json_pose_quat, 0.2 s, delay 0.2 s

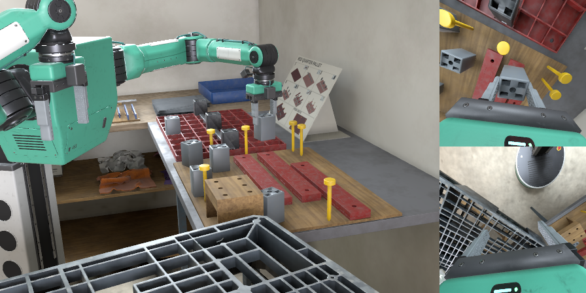R 327 -385 337, 0 0 -100, 0 100 0, 110. L 529 421 148, 0 -1 -100, 71 71 -1, 56. Base. Camera 888 -1210 576, -29 91 -29, 96 29 -4
{"right": {"position": [0.327, -0.385, 0.337], "rotation": [0.001, 0.000, -1.000, 0.000], "gripper": 0.110}, "left": {"position": [0.529, 0.421, 0.148], "rotation": [0.000, -0.384, -0.923, 0.003], "gripper": 0.056}, "base": [0.000, 0.000, 0.000]}

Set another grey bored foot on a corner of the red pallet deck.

{"left": {"position": [0.530, 0.525, 0.143], "rotation": [0.000, -0.475, -0.880, 0.000], "gripper": 0.046}}
